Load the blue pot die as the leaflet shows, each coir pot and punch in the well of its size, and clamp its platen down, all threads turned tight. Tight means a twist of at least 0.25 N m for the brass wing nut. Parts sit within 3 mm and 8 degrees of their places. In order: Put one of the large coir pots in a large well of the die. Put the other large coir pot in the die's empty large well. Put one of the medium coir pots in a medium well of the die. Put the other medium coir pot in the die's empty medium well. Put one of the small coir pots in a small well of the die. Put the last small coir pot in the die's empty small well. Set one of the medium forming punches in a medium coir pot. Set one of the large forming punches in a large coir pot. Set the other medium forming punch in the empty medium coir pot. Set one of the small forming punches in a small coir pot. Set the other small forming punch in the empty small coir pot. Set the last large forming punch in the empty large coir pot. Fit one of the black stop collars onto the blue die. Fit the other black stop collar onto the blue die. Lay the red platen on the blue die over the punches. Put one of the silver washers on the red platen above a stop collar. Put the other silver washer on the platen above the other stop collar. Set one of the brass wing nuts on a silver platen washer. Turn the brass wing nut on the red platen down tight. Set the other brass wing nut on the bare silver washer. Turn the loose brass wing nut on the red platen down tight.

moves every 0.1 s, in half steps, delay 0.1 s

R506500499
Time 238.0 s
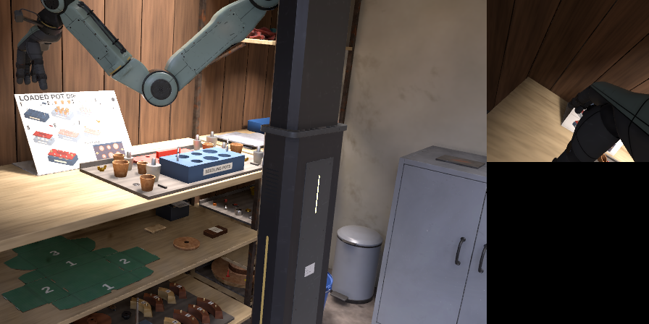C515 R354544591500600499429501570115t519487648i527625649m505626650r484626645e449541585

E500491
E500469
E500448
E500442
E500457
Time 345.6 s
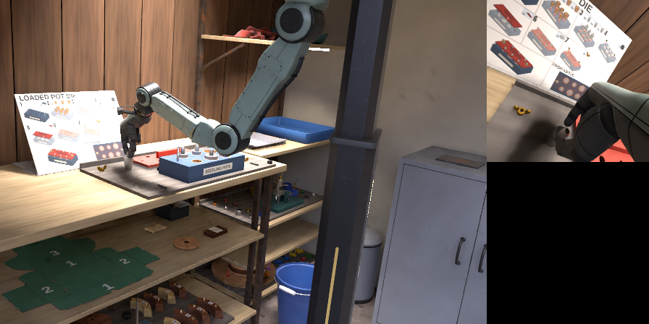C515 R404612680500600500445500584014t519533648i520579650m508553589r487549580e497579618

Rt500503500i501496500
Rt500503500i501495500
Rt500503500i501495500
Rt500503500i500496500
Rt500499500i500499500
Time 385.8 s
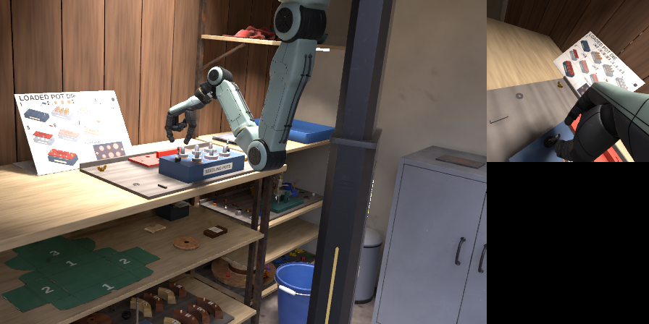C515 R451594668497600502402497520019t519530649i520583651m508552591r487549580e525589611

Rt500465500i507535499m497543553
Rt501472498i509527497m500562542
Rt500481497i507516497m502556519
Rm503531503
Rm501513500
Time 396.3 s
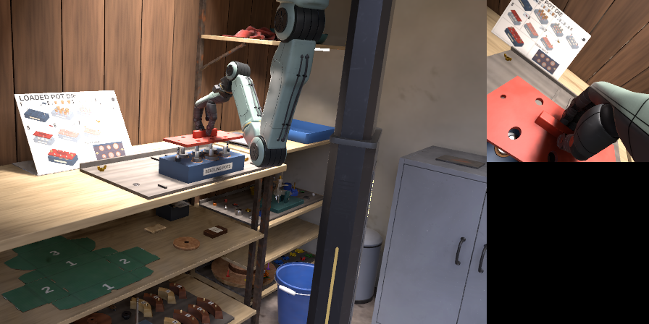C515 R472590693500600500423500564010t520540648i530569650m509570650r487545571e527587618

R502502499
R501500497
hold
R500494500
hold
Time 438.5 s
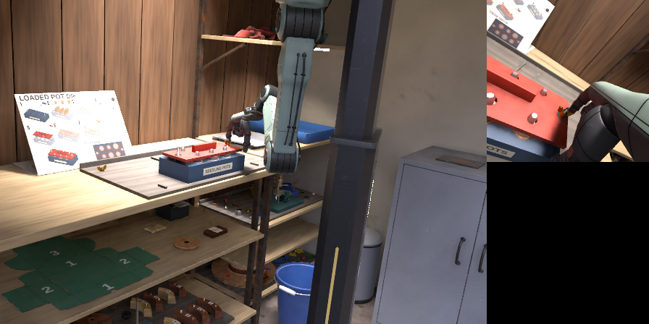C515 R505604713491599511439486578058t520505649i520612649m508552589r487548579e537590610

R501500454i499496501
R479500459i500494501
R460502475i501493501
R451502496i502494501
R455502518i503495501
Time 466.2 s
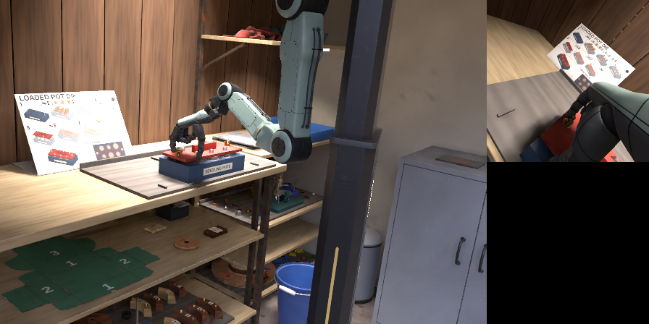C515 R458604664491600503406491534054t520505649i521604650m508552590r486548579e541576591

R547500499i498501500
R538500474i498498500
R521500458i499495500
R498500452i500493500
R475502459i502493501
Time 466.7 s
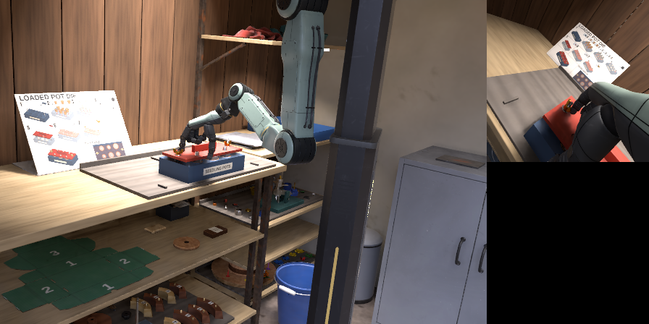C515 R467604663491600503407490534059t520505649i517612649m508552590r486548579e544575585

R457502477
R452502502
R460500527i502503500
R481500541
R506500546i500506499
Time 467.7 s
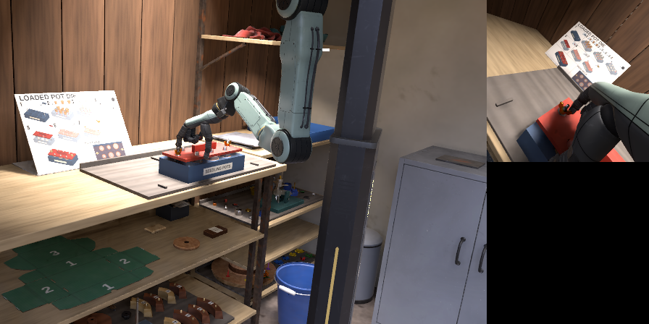C515 R464604667491600503406491534058t520505649i520612649m508552590r486548579e542576589

R495500455i500493501
R484502463i502492501
R488502477i503494501
Ri504494501
R494504483
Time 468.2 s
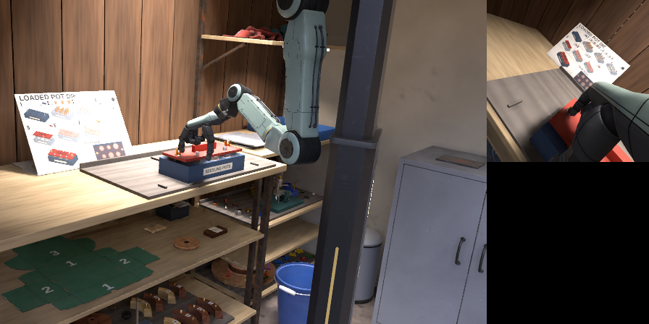C515 R466604660491600504407490536057t520505649i517610649m508552590r486548579e546575583

R494504483i505494501
R498500487t500503500i504494501
R502496495t500506500i503491500
R506488504499490498500t500508496i503489493
R511478512499492498500t500510489i502490487
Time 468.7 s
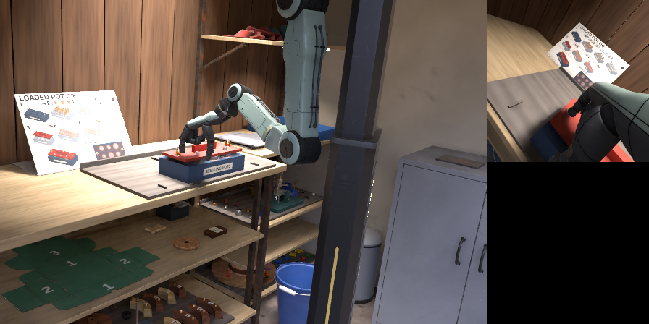C515 R466603660491600503407490536051t520507649i519604650m508552590r486548579e546575583

R502472517499488498500t501510484i502492484
R485474514498482496500t501507486i502492488
R473482514500478496500t502507490i502491494
R465496511500476496500t501508495i501491498
R464504509499478494500t501510498i501495500
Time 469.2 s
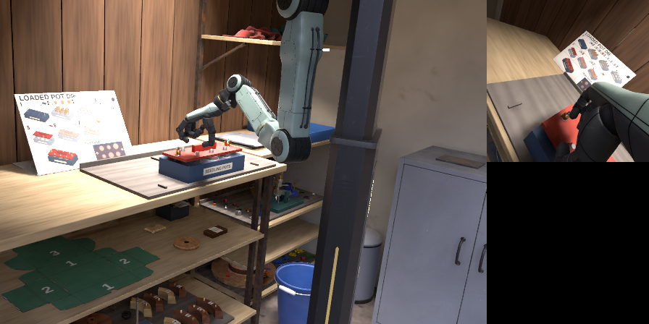C515 R465597663493600502403493523028t522523631i522587631m508552590r486548579e540576592

R464506509500478496500t500502501i500499500
R463506512498476496500t500503499i501493498m500500498r500501498
R463506512498476496500t500499500i500498500m500501500r500500501
R465510511500478496500t500503500r500500501
R469520509501480497500t500504499i500497500m500501500r501500500
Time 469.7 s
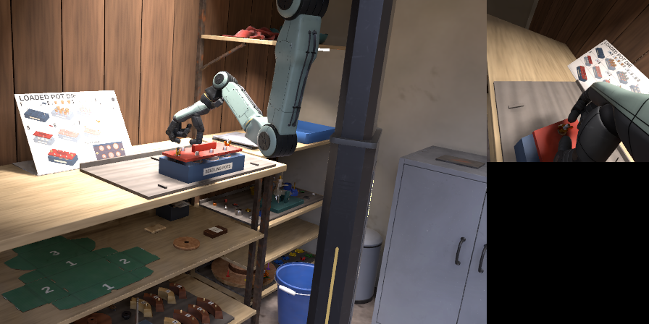C515 R455599666498600500400498500016t522530628i523578629m508552589r486549579e531575606

R480528506499486498500t501510497i502491497m500500496r500500496
R493532504500492500500t500499500i500501500m500500501r500500501
R498530501t500498501m500500502r500500502
R502524499m500500502
R502516499
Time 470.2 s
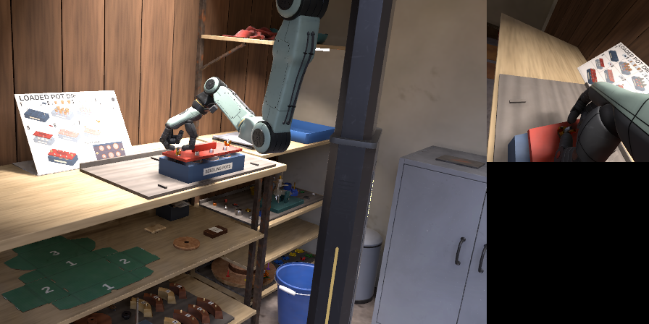C515 R450606668500600500401500488013t522534628i524578630m508553589r487548580e528574610

hold
hold
R500500500
hold
R500500500500518500500t500503500i500497500
R500500500500548500500t500505500i500496500
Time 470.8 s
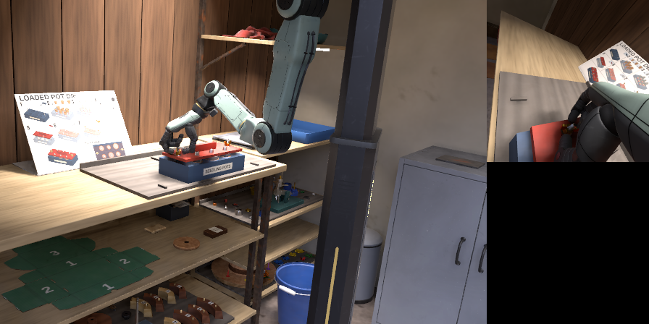C515 R450608668499600500401499489014t522533628i523579630m508553589r487549580e528574609

R501500497500564500500i500496500
R503498496500568500500i501496500
R502498499500566500500i501496500
R500500500502562499500t500501500i501496500
R500500500502560499500t500498500i499500500
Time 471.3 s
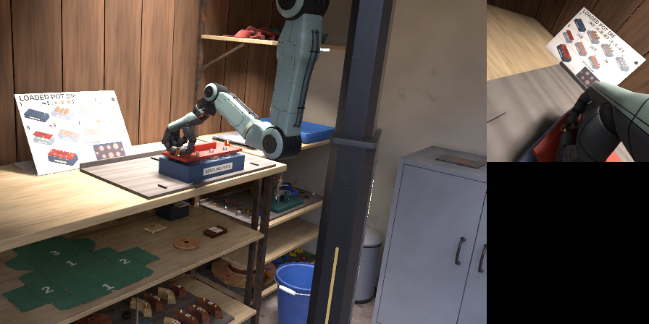C515 R451608668500600499410500543006t522538629i524574630m508553589r487549580e535576598

R502500499501560502500t501501499i500498499r500500499
R502502499501560502500t502506498i500495498m500500496r500500496
R502500499502560499500t503508497i501493497
R504500498499562498500m500500496r500500496
R504500498499564498500m500500496r500500497
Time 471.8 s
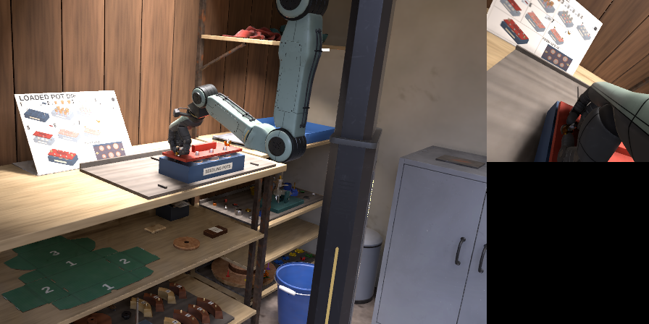C515 R451608668499600500448500585007t519537628i524573630m508553586r487549577e537576596

R504500498500568500500m500500496r500500497
R504500498500572500500m500500496r500500497
R504500498499576498500i501492497m500500496r500501497
R505500497499572498500m500500496r500501497
R505500497499546498500
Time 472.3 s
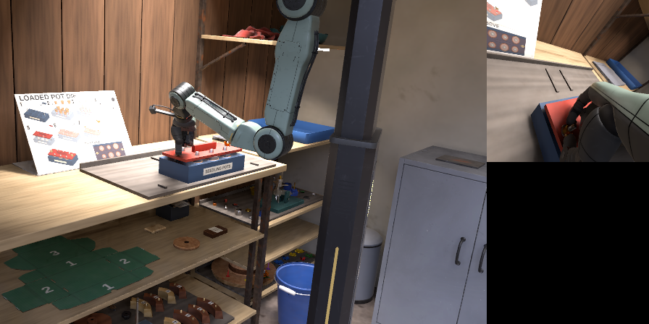C515 R451608667499600501510499600006t516537628i525573630m508553580r487549572e527575600

Rm500501497r500501497
hold
hold
R502498499500500500500t508508497r499501499
hold
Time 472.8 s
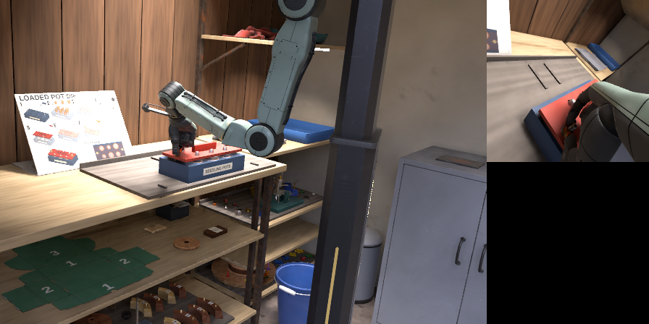C515 R451608668499600501528499596007t514538628i526573631m508554576r487550568e522574602

hold
hold
R500500500500500500500
hold
hold
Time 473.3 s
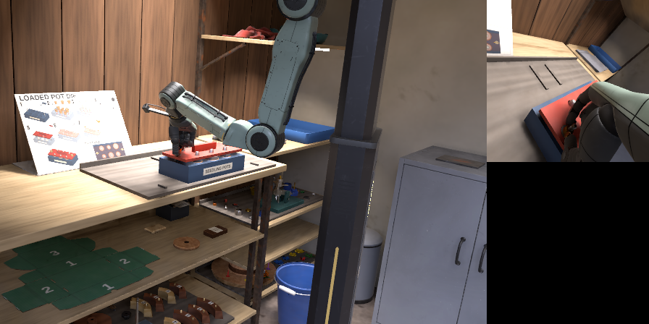C515 R450608668499600502526498596007t515538628i525572631m508554575r486551567e523574602

hold
R504500498496496500500t507508498i500493497
R505500497495484498500t507502505i499499504m500499504r501499503
R505502497499478498500t505486515i497512512m500498509r501497508
R505504497499476498500t504479517i495524516m500500508r500498507
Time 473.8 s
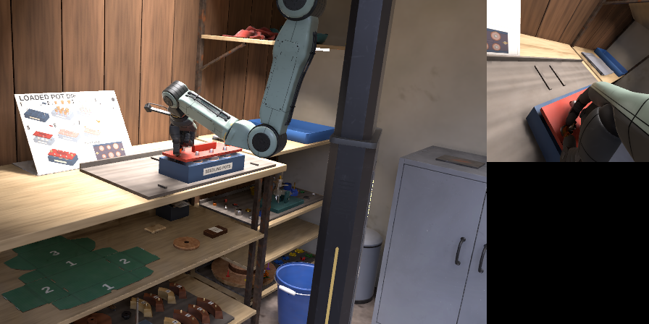C515 R451608668499600500517500598007t516537632i525572633m508553578r486550569e524575601

R504504498499474498500t503477512i496524511m500500508r500499507
R503516496499474498500t501476507i496523506m500500506r500500506
R501524497499474498500t500478503i497522503
R501524497499474498500t498478502i498518502
R501506497496484497500t498497500i499518502
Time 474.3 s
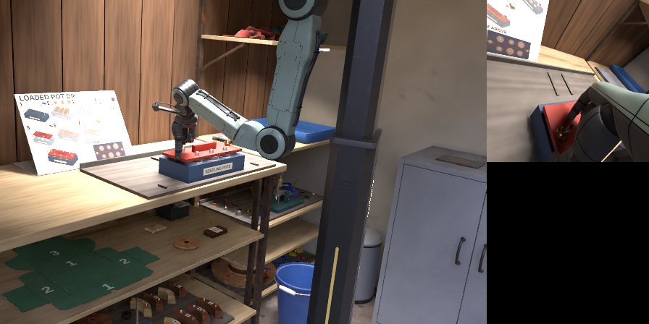C515 R451605667499600502493498600048t520508647i518597648m508552589r487549580e530575599

R501486502494492496500t498505500
R497458504495488498500t500506500
R502438499498478501500i501492500
R509436491498470501500t501502500i502489499
R514444488500466500500i501490499
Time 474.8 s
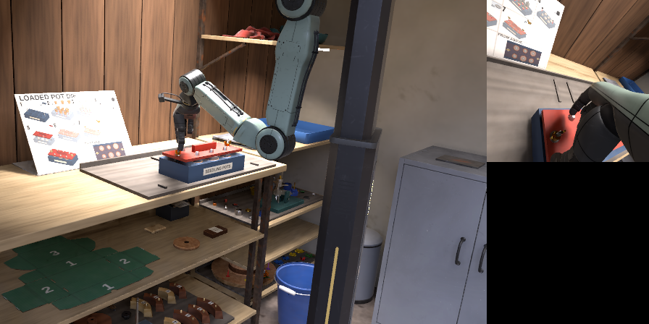C515 R452596667499600500477500597051t519510648i518608649m508552589r487549580e531575599

R514454488500464500500
R514458488499464498500
R515456486499464498500
R519456484500466500500
R520456483500470500500t499500500
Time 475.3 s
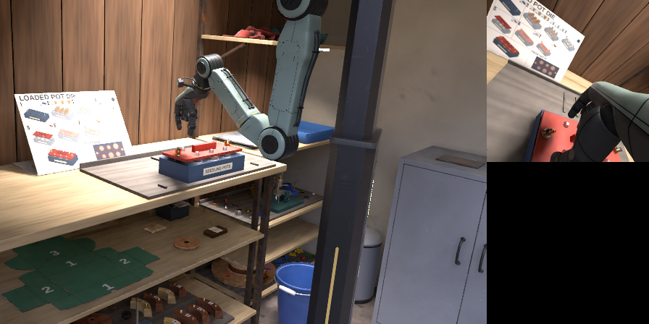C515 R456582663500600500445500584046t519512648i519601648m508552589r487549580e532576599

R518460486500476500500
R510478493498486501500
hold
hold
hold
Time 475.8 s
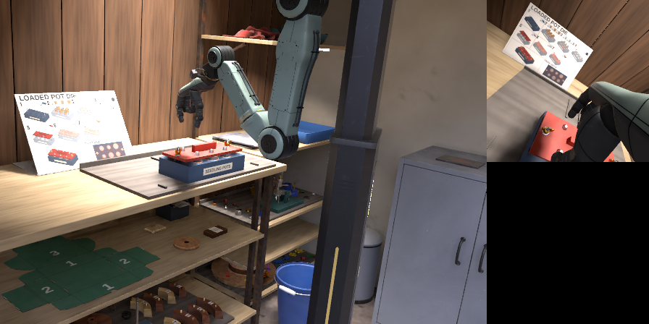C515 R459576661499600500433499574046t519512647i519601648m508552589r487549580e532575600

hold
hold
hold
hold
hold
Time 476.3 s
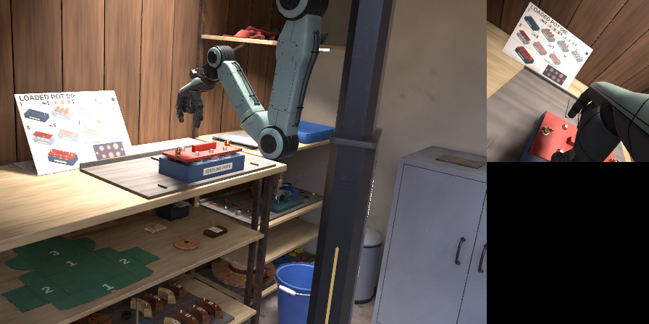C515 R459576661499600500433500574046t519512647i519601648m508552589r487549580e532575600

hold
hold
hold
hold
hold
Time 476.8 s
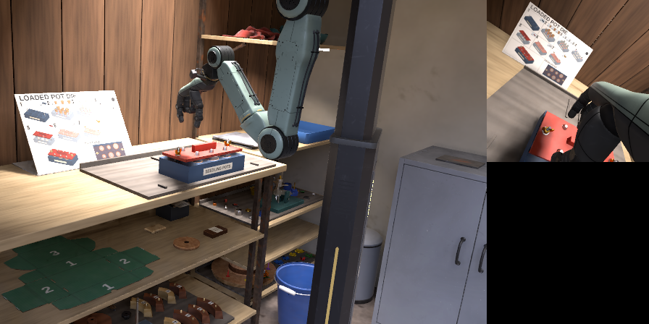C515 R459576661499600500433500574046t519512647i519601648m508552589r487549580e532575600

done
